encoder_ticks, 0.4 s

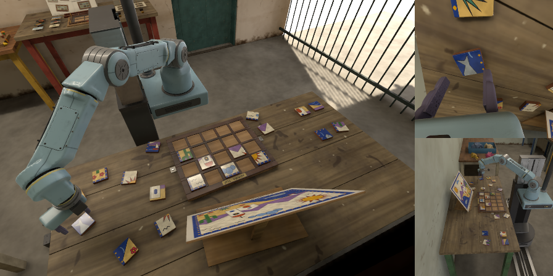R joints 130 64 -3 54 -18 73 -95, -388 -517 53, 0 1 -100, 84 54 0, 62. Torso joints 529. Base. Camera -113 -899 656, 22 63 -75, 93 -37 -4
3523,2776,2017,2665,1840,2881,968,62,529,0,0,2048

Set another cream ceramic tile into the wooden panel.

3525,2799,2021,2683,1855,2830,985,62,529,0,0,2048
